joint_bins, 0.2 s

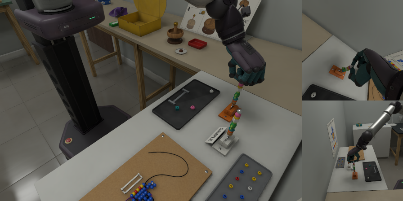R joints 3 70 36 56 -75 39 63, 776 146 136, 0 0 -100, 99 -15 0, 1, tips 17 35 106, 20 56 108, 6 44 70, -10 41 62, -21 40 56. Torso joints 766. Camera 842 -355 477, -48 55 -68, 78 63 -4

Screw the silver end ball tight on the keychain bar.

128 128 128 128 128 128 128 1 129 125 129 127 131 129 128 128 128 128 128 128 128 128 128 128
